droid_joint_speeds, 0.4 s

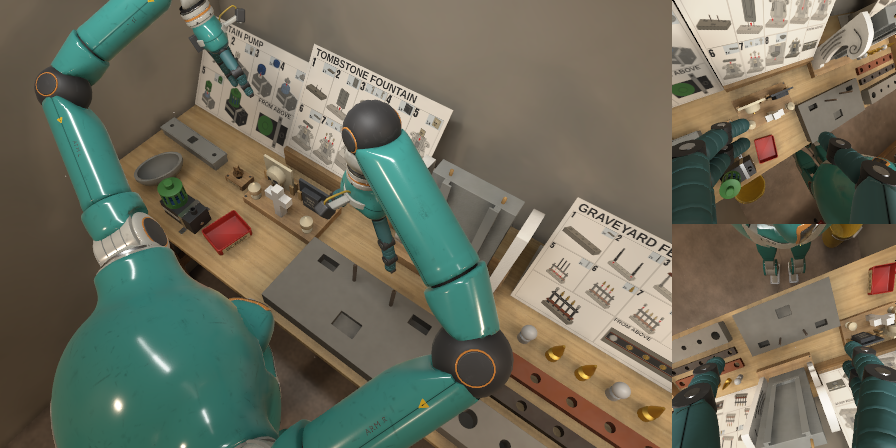R joints 126 40 -55 89 118 -115 -3, 371 -15 434, 0 0 -100, 0 100 0, 126, tips 0 -75 146, 12 74 147, -12 74 147. L joints 38 116 1 83 -46 98 -85, 391 448 422, 23 -37 -90, -15 -93 34, 75, tips 0 47 146, 12 -45 147, -12 -45 147. Torso joints 457. Base. Camera 107 -317 1063, 31 45 -83, 82 -57 0

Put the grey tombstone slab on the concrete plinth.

[0.01, 0.00, 0.00, 0.00, 0.00, 0.00, 0.00, 0.00, 0.000, 0.000, 0.000, 0.000, 0.000, 0.000, 0.000, 0.000, 0.000, 0.75, -0.62, -0.69, -0.29, 0.00, -0.26, -0.50, 0.39, 0.000, 0.000, 0.000, 0.000, 0.000, 0.000, 0.000, 0.000, 0.000, -0.001, 0.000, 0.000, 0.000]
